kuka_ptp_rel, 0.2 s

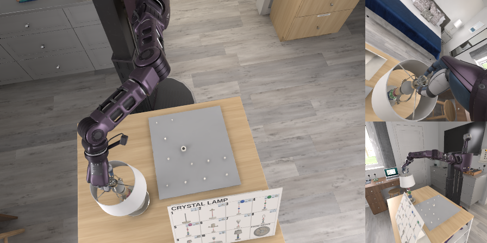R joints 134 60 65 60 -89 -61 -47, 52 -770 414, 1 0 -100, 9 -100 0, 19, tips 12 17 104, 12 61 105, 6 36 62, -9 34 55, -19 33 48. Torso joints 725. Base. Camera 324 -924 1248, -8 42 -91, 99 12 -3

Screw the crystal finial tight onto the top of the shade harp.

PTP_REL {A1 12.02, A2 6.16, A3 -10.62, A4 -11.32, A5 4.00, A6 -10.80, A7 -15.13}
SET_ring({ring_x 0.0, ring_y 0.1, ring_z 0.9})
